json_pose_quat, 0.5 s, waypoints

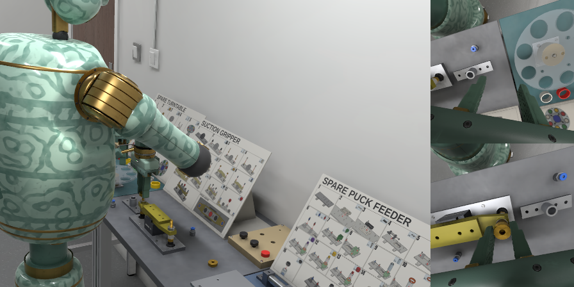R 344 65 99, 0 0 -100, 17 98 0, 26. L 387 250 147, 0 0 -100, 63 78 0, 52. Base. Camera -520 -1181 741, 65 70 -30, 75 -66 7
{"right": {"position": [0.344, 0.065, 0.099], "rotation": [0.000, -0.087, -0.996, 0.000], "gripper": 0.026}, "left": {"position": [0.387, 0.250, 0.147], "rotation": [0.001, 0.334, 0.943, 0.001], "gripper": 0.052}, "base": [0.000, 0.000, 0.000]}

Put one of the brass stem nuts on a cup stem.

{"right": {"position": [0.343, 0.065, 0.092], "rotation": [0.001, -0.091, -0.996, 0.000], "gripper": 0.041}}
